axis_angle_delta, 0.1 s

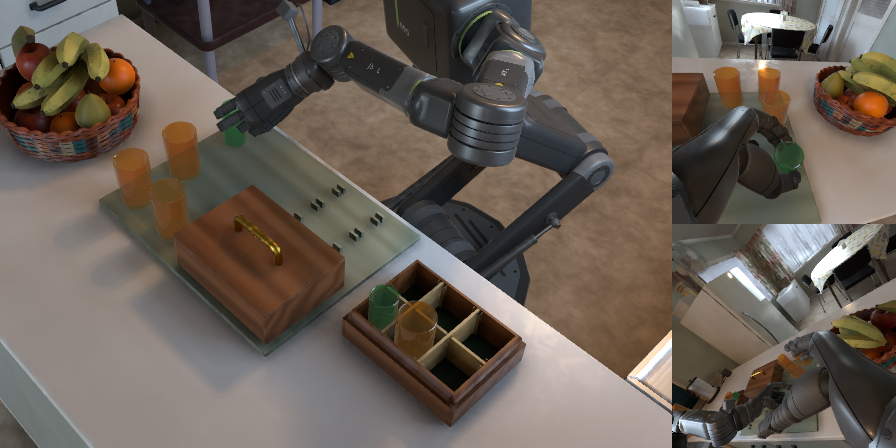R 455 -133 301, -14 97 -19, 99 14 -2, 96, tips 15 -12 123, 21 106 124, 4 106 125, -13 107 122, -28 104 102. L 504 70 82, 27 -63 -73, -92 -39 0, 35, tips 15 -19 124, 24 -69 125, 6 -70 126, -10 -40 63, -21 -39 57. Base. Camera 868 1167 1039, -31 -60 -73, -90 44 2

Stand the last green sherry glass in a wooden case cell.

right position: 0.0 0.0 0.0
left position: -0.2 1.0 2.4; rotation: 0.03 0.07 1.00 1.0; gripper: 2.0; thumb: 0.1 -1.3 -0.3; index: -0.1 0.6 -0.1; middle: 0.0 0.8 -0.3; ring: 0.0 0.0 -0.2; little: 0.1 -0.1 -0.2
